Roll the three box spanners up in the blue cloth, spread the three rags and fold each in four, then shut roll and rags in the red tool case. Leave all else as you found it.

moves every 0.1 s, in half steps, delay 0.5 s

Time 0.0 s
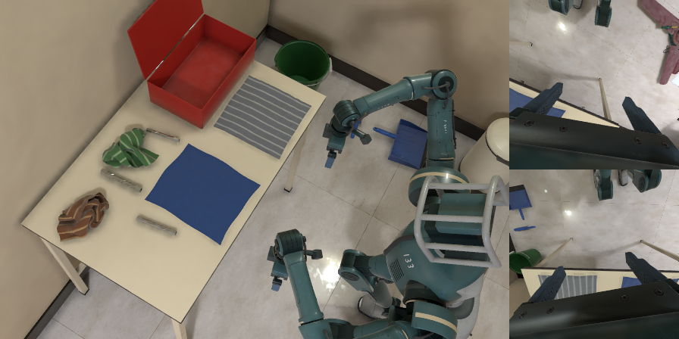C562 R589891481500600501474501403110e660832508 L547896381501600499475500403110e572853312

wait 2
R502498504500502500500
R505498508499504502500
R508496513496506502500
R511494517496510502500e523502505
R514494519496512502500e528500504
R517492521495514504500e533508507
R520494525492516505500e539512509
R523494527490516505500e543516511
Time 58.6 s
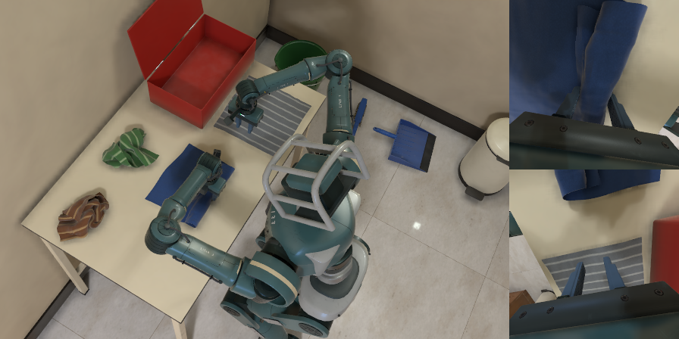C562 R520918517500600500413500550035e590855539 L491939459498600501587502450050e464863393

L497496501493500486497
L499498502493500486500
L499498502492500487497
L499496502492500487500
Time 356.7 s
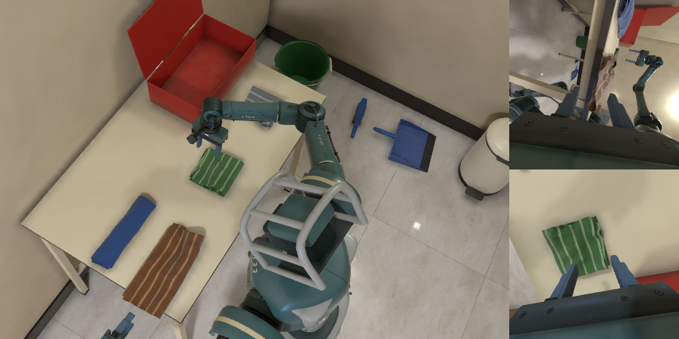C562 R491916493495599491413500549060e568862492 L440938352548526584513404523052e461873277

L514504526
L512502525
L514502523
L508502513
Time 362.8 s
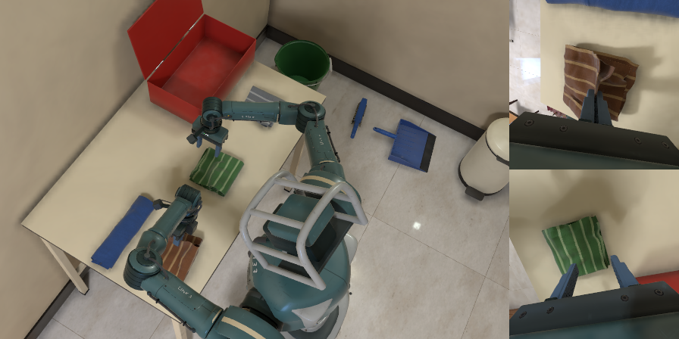C562 R491916493495599491413500549060e568862492 L470926409484594470546534582003e456842362

L507516512493500503500
L507518514492500505500
L507518514494500506500
L507518514495500504500
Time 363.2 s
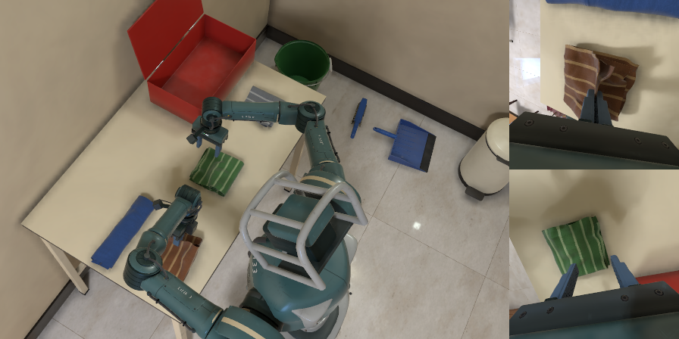C562 R491916493495599491413500549060e568862492 L470926409484594470546534582003e456842362

L506516513495500504500
L507516512495502504500
L507514512496502502500
L505514510496500502500
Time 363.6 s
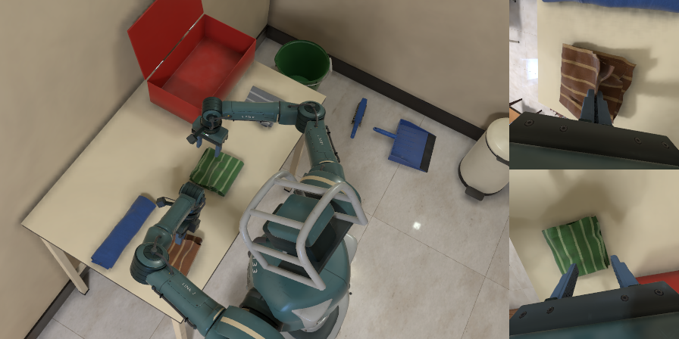C562 R491916493495599491413500549060e568862492 L471929412481592466545539580003e459845366

L505512510496500502500
L503508507
L502502501499500502500
L500500500
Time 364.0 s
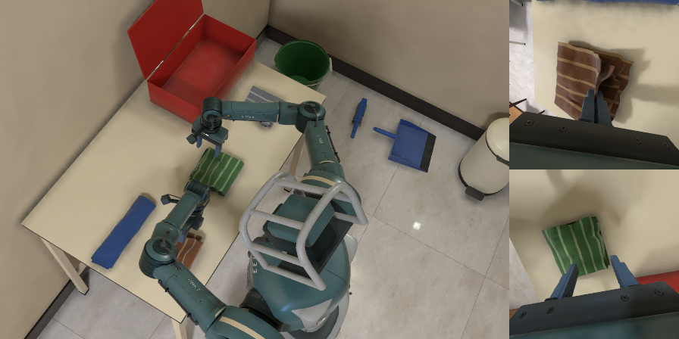C562 R491916493495599491413500549060e568862492 L472933415478590462545543578003e464848371

hold
L500500500500500500512
L500500500
L501498503501498498515
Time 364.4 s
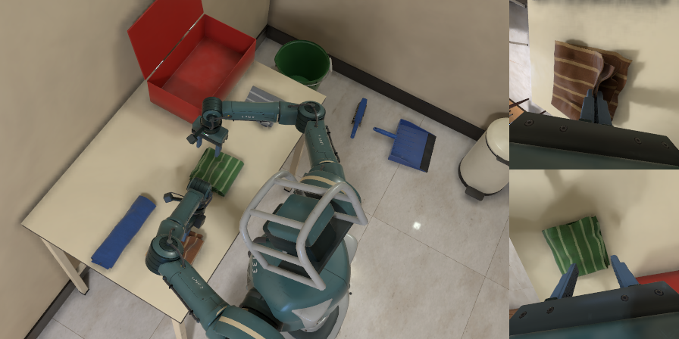C562 R491916493495599491413500549060e568862492 L473935416477589460544546577003e467851374

L503494507504498498500
L503492509505500496500
L505488510505500496500
L507484512507500497504
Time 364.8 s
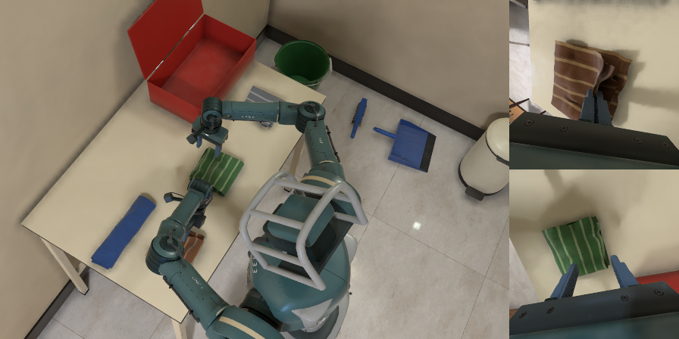C562 R491916493495599491413500549060e568862492 L473935416477589460544546577007e468851375

L507482512509500497500
L507480512512500493500
L505476508514500490500
L500470500515500491505
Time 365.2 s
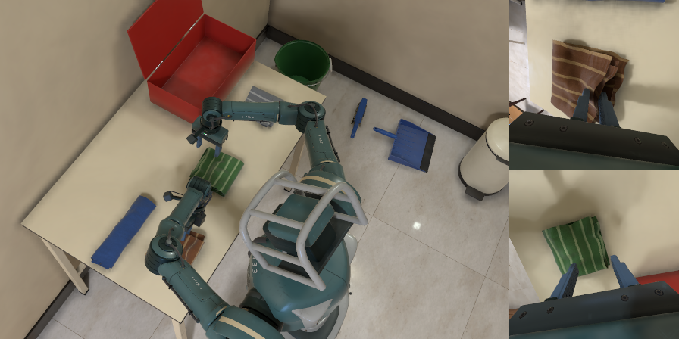C562 R491916493495599491413500549060e568862492 L474934418479590463544543579018e467851374

L493466486519500489500
L488462475523500486503
L485458471526500486500
L487460472523500486500
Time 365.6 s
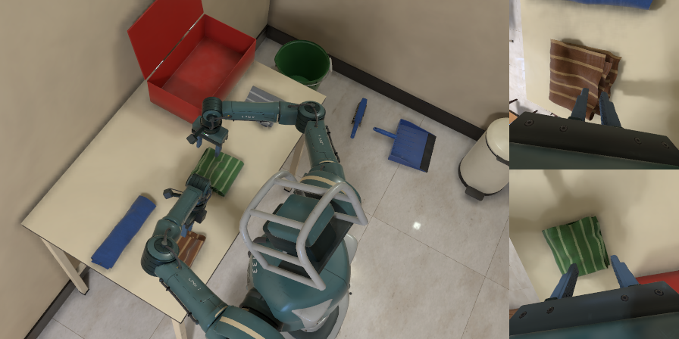C562 R491916493495599491413500549060e568862492 L475930421483594470546534582022e465848372

L492476483513500492500
hold
hold
hold
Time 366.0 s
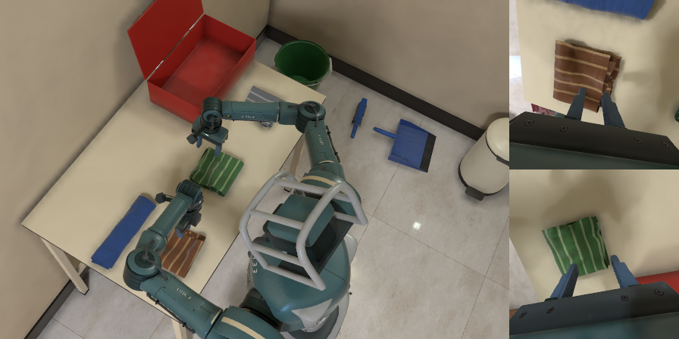C562 R491916493495599491413500549060e568862492 L474922417492599486548517586030e456842361

hold
L501502498
hold
hold
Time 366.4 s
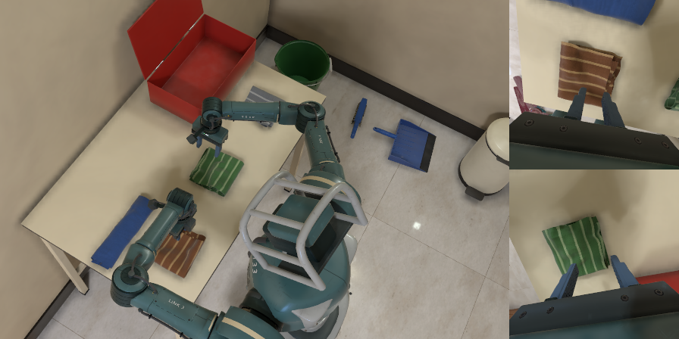C562 R491916493495599491413500549060e568862492 L472917414497600494549507587030e449839351

L498500499
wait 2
R476486475498500499504 L497492493503500499500
R452474449497500501507 L494484484506500502503
R441468440 L490482482506500502500
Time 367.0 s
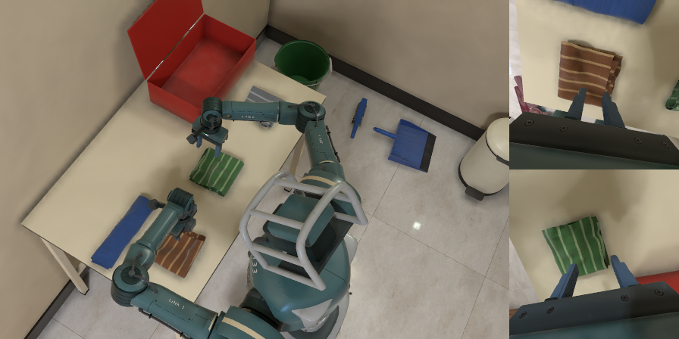C562 R491916493495599491413500549060e568862492 L472917414497600494549507587030e450839351

R445470442499500502503 L490482482506500502500
R443470444 L492482483506500502500
R445470442497500501503 L492482483506500502500
R443474441 L490482482507500500500
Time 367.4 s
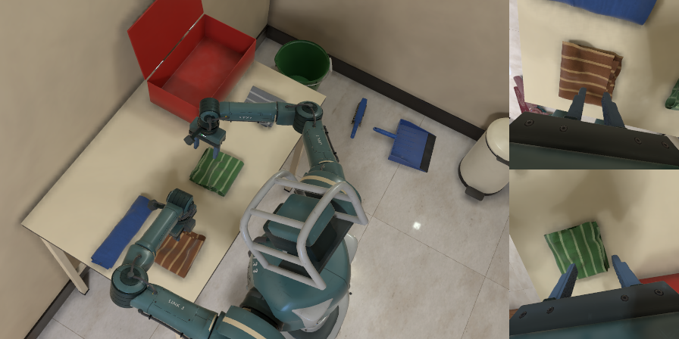C562 R487914489495599490413500549067e566862492 L472916413497600495549506587030e449838350

R444480439 L490482482507500500503
R444486439499500502500 L490484482504500501500
R442488438499500502505 L490484482504500501504
R442492438 L490484482506500502500
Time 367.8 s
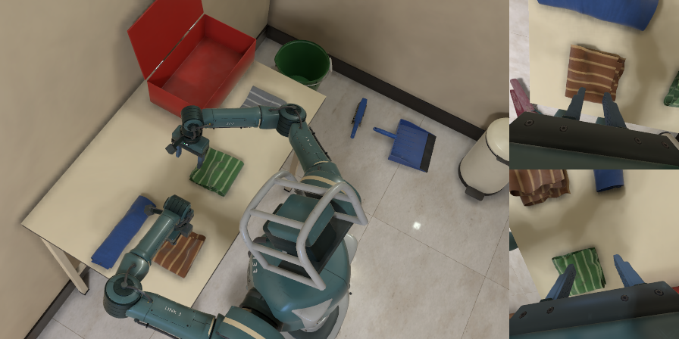C562 R474907476494599489413500549073e553862489 L470912409495600500549502587033e447835343

R441492437 L489484481508500503500
R442494438 L490484479506500502500
R443494437500500500505 L492486480507500500503
R443494437 L490486482509500501500e498488463
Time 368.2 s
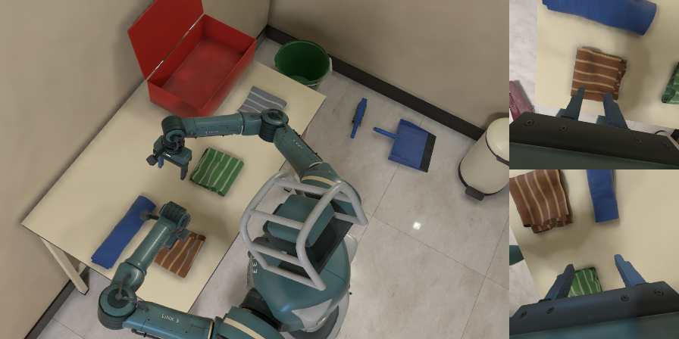C562 R462903463493599488413500549077e539861483 L468908405495600505549498587037e445833336

R441494437502500501503 L489486481508500503500
R442494438 L490486479506500502500
R442496438 L490486479507500500500
R441494437 L487486480509500501500
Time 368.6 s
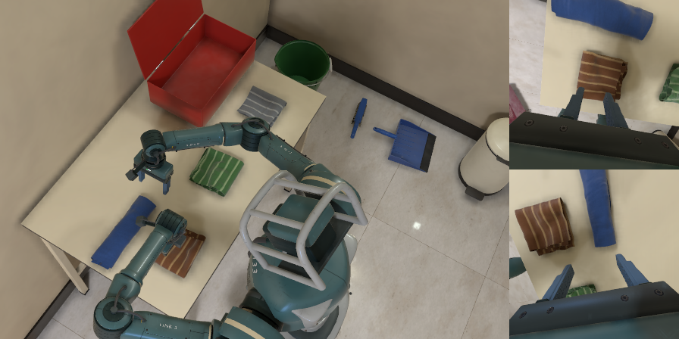C562 R448902449494599487413501549082e525859474 L466905400494599510549494587040e444831328

R446494441 L489490481506500502503
R468496465 L493494488
R489500491499500502503 L499498497502500501500
hold
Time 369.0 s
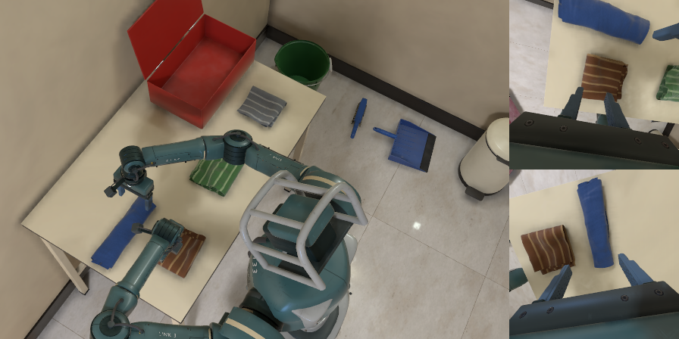C562 R435901435494599488413501549086e512856460 L463902396492598516549489587040e443829320

hold
hold
hold
hold
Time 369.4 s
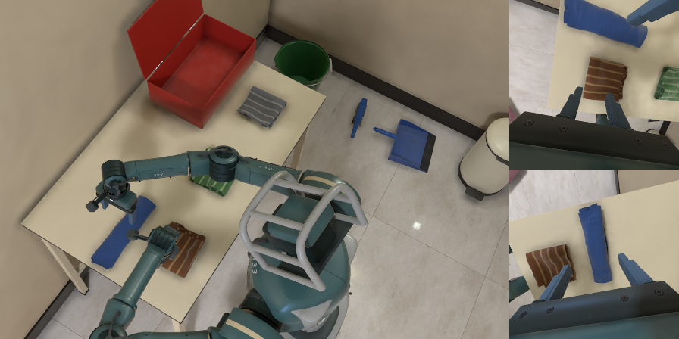C562 R426900425494599488413501549086e503851443 L461900393492598520549486586043e443829313

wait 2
L497498501
R498500499
hold
R500498500
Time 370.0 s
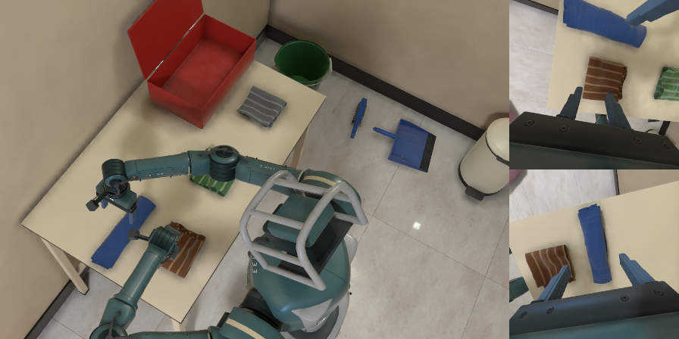C562 R426900425493599487413500549089e503851443 L462900393491597521549486586043e443829312

hold
R500500500 L500502500
R500508500e499510497 L500510500e500506500
R500524500e499524497 L500524500e500520500
R500540500e500534500 L500538500e499534502
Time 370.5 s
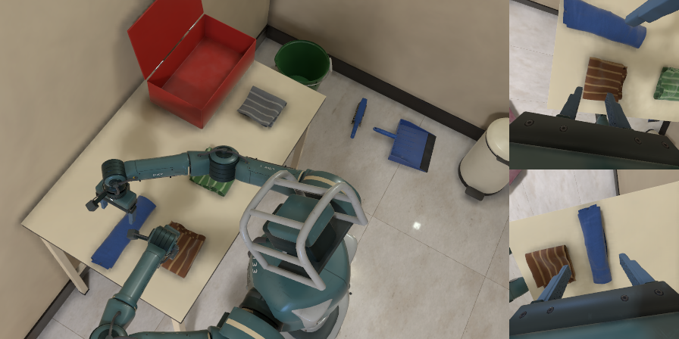C562 R426900425493599487413500549089e503851443 L461900393491597521549486586043e443829312

R500544500e500538500 L500542500e499538502
R500536500e500534500 L502536501e499534502
R500530500e500530500 L502530501e500530500
R500530500e500530500 L500528500e500530500
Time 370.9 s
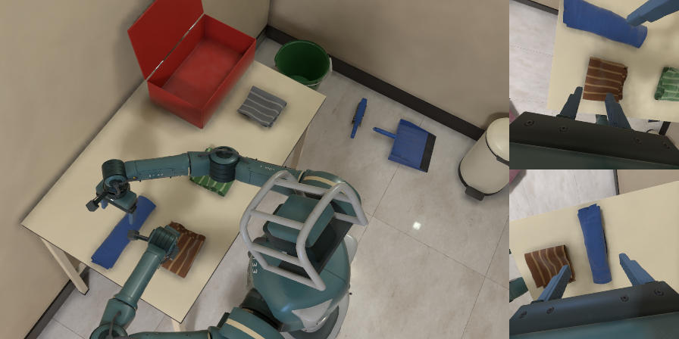C562 R426901425493599487413500549089e503852443 L461901393491597521549486586043e443830312

R500530500e500530500 L500528500e500530500
R500530500e500530500 L500530500e500530500
R500528500e500530500 L500530500e500530500
R500528500e500530500 L500530500e500530500
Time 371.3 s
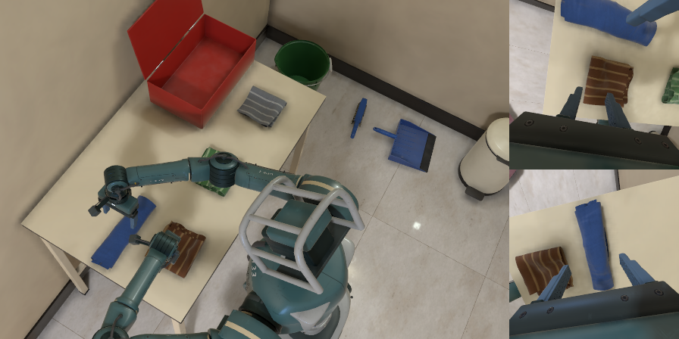C562 R426910425493599487413500549089e503860443 L462910393491597521549486586043e443837313

R500528500e500530500 L500528500e500530500
R500530500e500530500 L500528500e500530500
R500528500e500528500 L500528500e500528500
R500518500e499524502 L500518500e501522498
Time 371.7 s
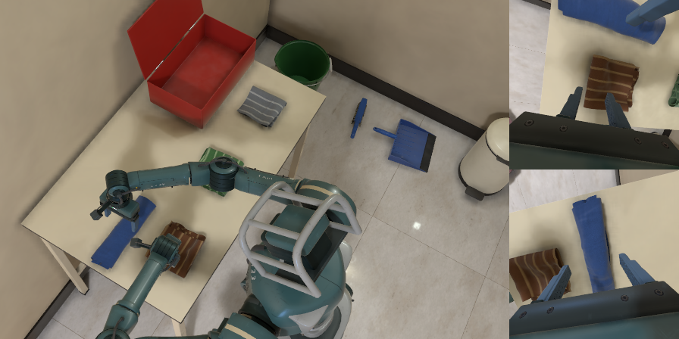C562 R426917425493599487413500549089e503867443 L462917393491597521549486586043e443844313

R500506500 Le503510499
hold
hold
hold
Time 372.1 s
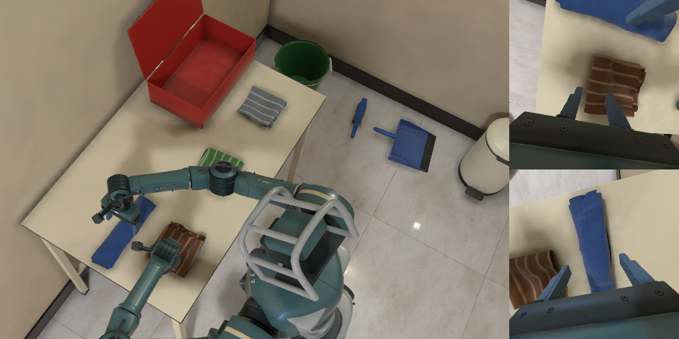C562 R426923425493599487413500549089e503873443 L462923393491597521549486586043e443851313

hold
R501524503 L500512500
R499544504 L500522500
R499548504 L499526502
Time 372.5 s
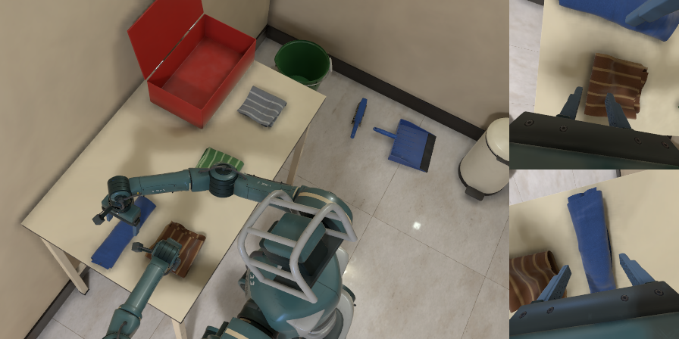C562 R426925425493599487413500549089e503877443 L462924393491597521549486586043e443854312

R501542503502498501500 L499526502498498499500
R502536501 L497526501
R499528502 L497524501
R500516500 L500514500
L500504500
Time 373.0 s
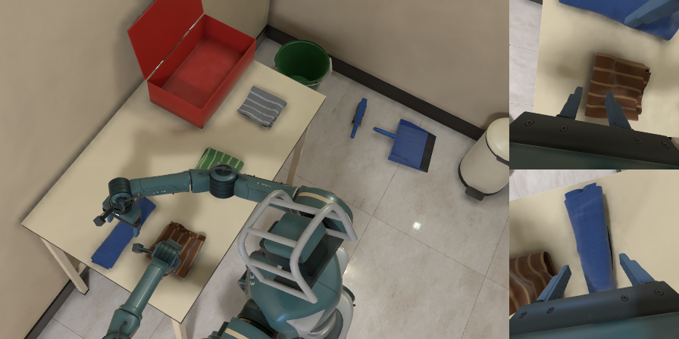C562 R426929426493599487413500549089e503879443 L462927393491597521549486586043e443855313

hold
hold
hold
R500502500
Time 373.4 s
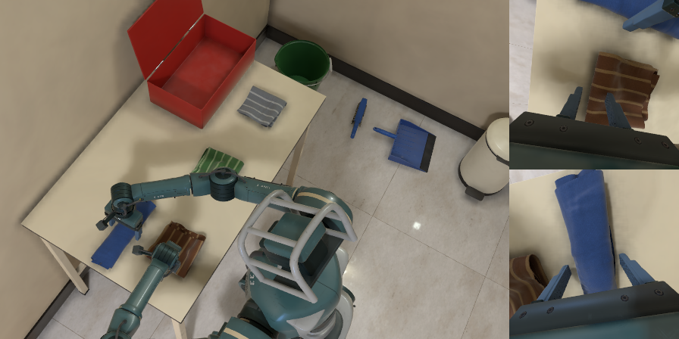C562 R426937427493599488413500549089e504882442 L461932393492598520548487587043e443858314

R500504500
R500506500
hold
R500504500
R500504500
R500506500
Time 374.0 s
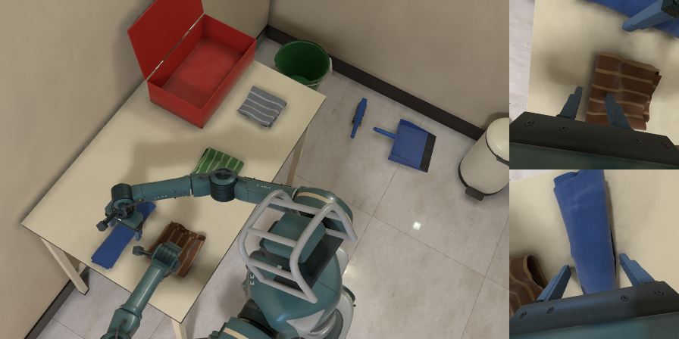C562 R426938426493599488413500549089e504883442 L461933393492598520548486587043e443858314

hold
R500500500
hold
hold
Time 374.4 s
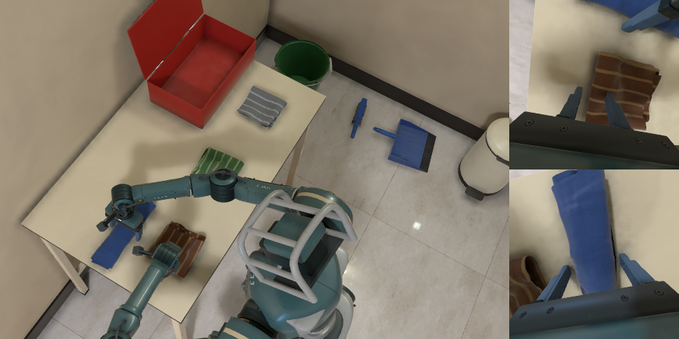C562 R426939426493599488413500549089e504883442 L461933393492598520548486587043e443858314

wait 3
R500498500
R499494502
hold
hold
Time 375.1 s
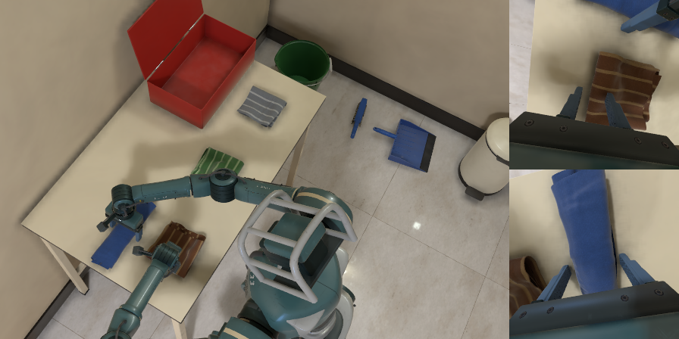C562 R426940426493599488413500549089e504883442 L461933393492598520548486587043e443858314

hold
R501500498500500500496
hold
R500502500500500500496
hold
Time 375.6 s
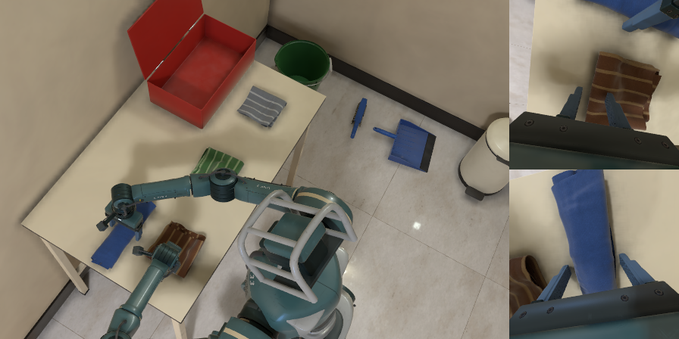C562 R426939427493599488413500549089e504883442 L461933393492598520548486587043e443858314

R500500500500500500495
hold
hold
hold
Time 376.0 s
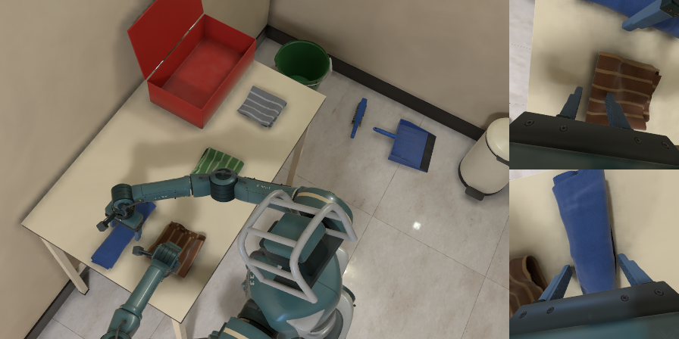C562 R426939426493599488413500549081e504883442 L461933393492598520548486587043e443858314

R500500500500500500496
hold
R500500500500500500496
hold
R500500500500500500497
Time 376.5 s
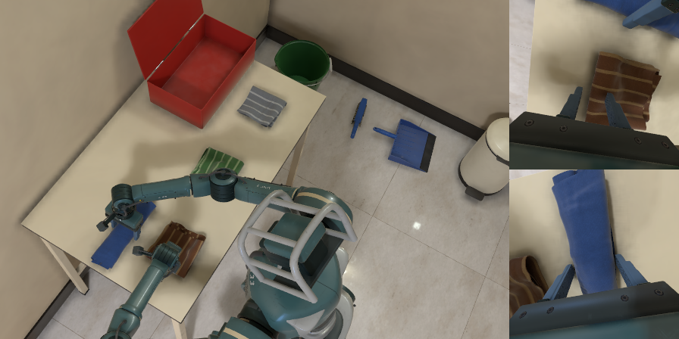C562 R426939426493599488413500549076e504883442 L461933393492598520548486587043e443858314

hold
hold
hold
R500500500500500500496
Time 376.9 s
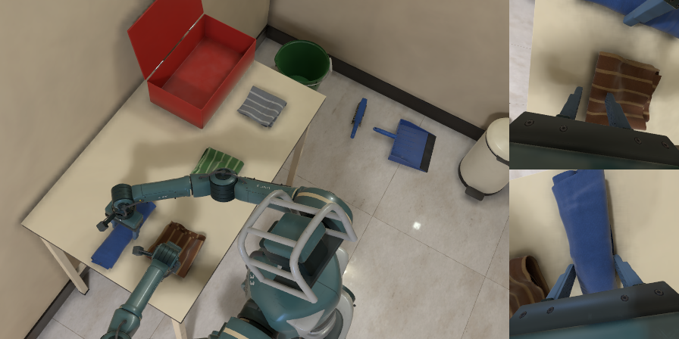C562 R426939426493599488413500549068e504883442 L461933393492598520548486587043e443858314

hold
R500500500500500500497
hold
hold
hold
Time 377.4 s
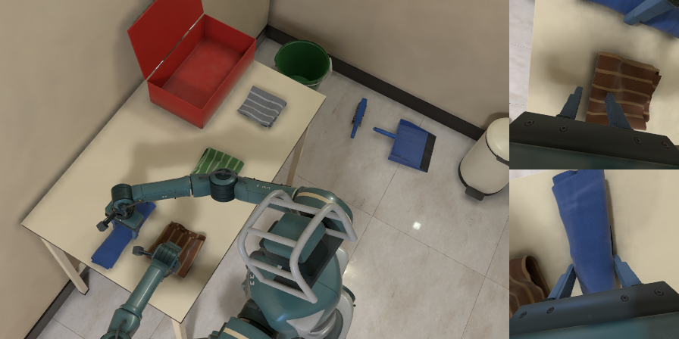C562 R426939426493599488413500549061e504883442 L461933393492598520548486587043e443858314

R500500500500500500496
hold
R500500500500500500497
hold
hold
